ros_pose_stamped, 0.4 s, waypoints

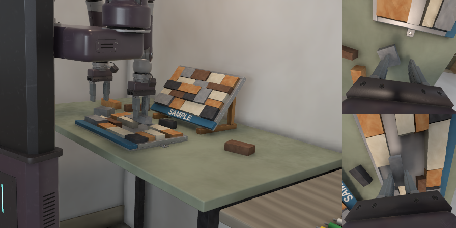R 377 6 68, -1 0 -100, -96 28 1, 28. L 444 283 80, -1 0 -100, -96 27 0, 52. Base. Camera -817 -956 413, 80 55 -22, 58 -82 5
right_pose: {position: {x: 0.3773, y: 0.0059, z: 0.0681}, orientation: {x: 0.602, y: -0.799, z: -0.001, w: 0.002}}
right_gripper: {position: 0.0281}
left_pose: {position: {x: 0.4443, y: 0.2834, z: 0.0795}, orientation: {x: 0.604, y: -0.797, z: -0.001, w: 0.002}}
left_gripper: {position: 0.0523}
base: {forward: 0.0000, left: 0.0000, turn_left: 0.000}

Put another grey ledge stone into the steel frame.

right_pose: {position: {x: 0.3780, y: 0.0059, z: 0.0587}, orientation: {x: 0.601, y: -0.799, z: -0.002, w: 0.002}}
right_gripper: {position: 0.0174}
left_pose: {position: {x: 0.4443, y: 0.2835, z: 0.0795}, orientation: {x: 0.604, y: -0.797, z: -0.001, w: 0.002}}
